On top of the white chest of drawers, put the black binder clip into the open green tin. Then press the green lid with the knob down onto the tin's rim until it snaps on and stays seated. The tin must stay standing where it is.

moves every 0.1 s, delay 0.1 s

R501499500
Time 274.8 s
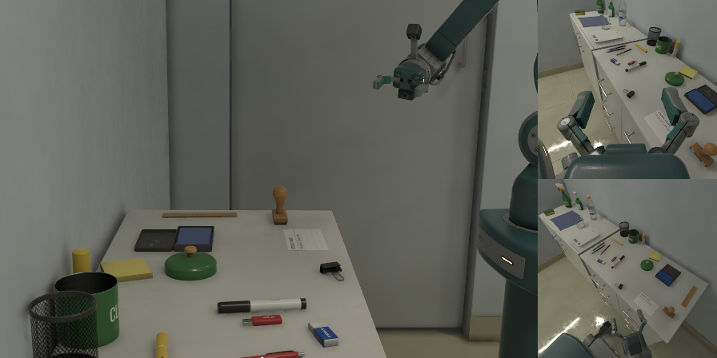C514 R559545606457515411410490542070

B501503499
B502510498
B504521497
B505532495
B507542492
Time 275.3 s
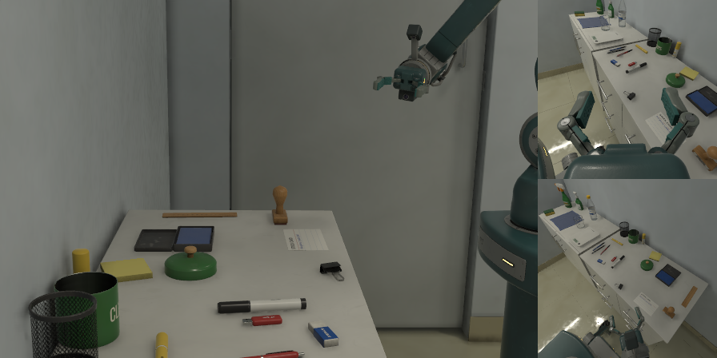C514 R558545600456515411410490543070

B509550491
B511555490
B511559489
B511562489
B512564489
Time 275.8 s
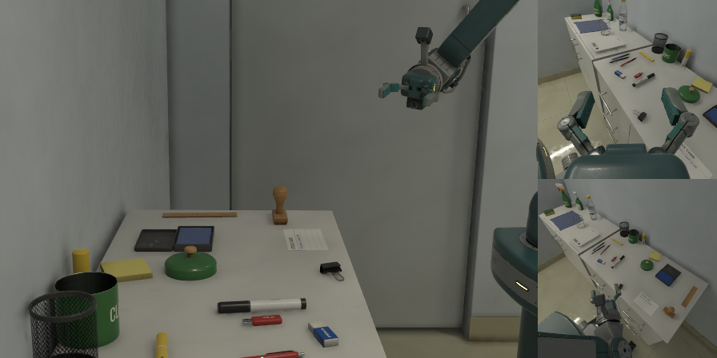C514 R557545571453515413412490546070

B513564488
R500499501 B512562488
B511558489
B510554491
B509547492
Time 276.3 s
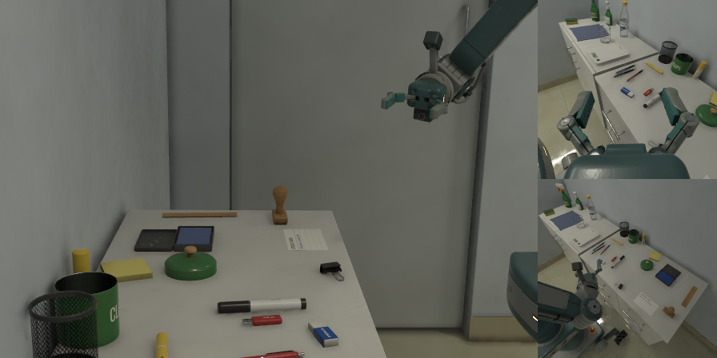C514 R554545540449515415414490550070

B507539493
B505530494
B503520496
B502510498
hold
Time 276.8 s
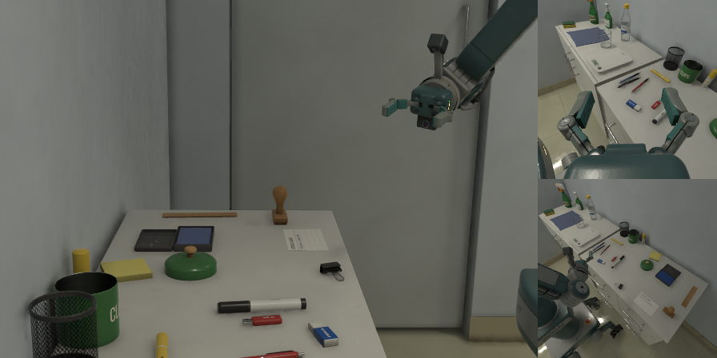C514 R552545526447515416415490552070

hold
hold
hold
hold
hold
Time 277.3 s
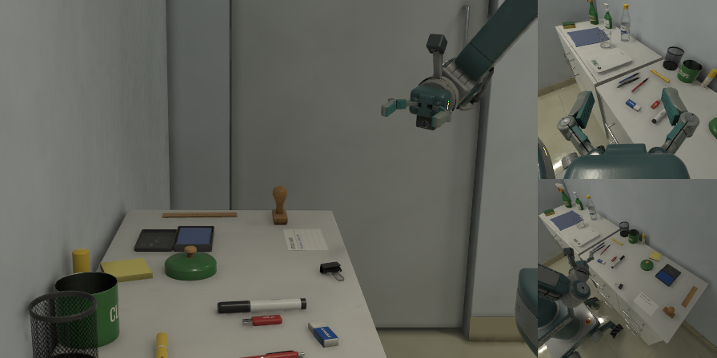C514 R552545527447515416415490552070

hold
hold
hold
R499501502501503498500
R496503504501506496500
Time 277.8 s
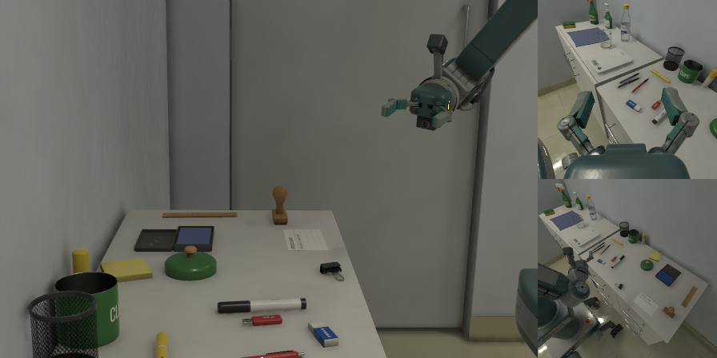C514 R552546527446516417416491553070

R494506506502510493500
R492508507502513491500
R491509508502514490500
R491510508501514490500
R491510508501515490500
